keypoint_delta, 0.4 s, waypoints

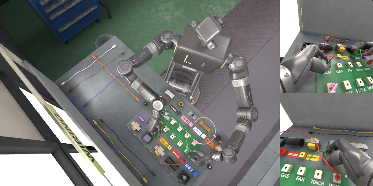R 103 1108 108, 37 80 -47, -81 3 -58, 2, tips 15 34 125, 16 58 125, 7 45 63, -10 43 56, -22 41 51. L 295 1103 -3, -63 62 47, 61 3 79, 2, tips 16 -35 124, 16 -58 126, 6 -45 64, -10 -43 57, -22 -41 51. Base. Camera 1169, -1 94 33, 100 1 0

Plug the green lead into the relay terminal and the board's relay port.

R514504508474501480478500491t501515495i502485495m500500500r500500500l501499501 L511506517476499466488499470t500486495i502515495m500500499r500500499l501500500 B500500500
